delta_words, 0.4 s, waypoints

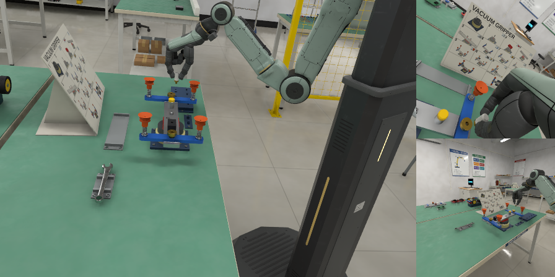R -60 444 1250, -4 100 1, -99 -4 15, 1, tips 20 42 148, 21 71 150, 8 53 77, -14 51 68. Base. Camera 1432, 6 48 87, 99 -11 0

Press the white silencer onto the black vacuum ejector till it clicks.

R right 4 down 10 near 150 tipnear 1 ccw 13 close 1t501508498i502492498m500500500r500500500 B500500500
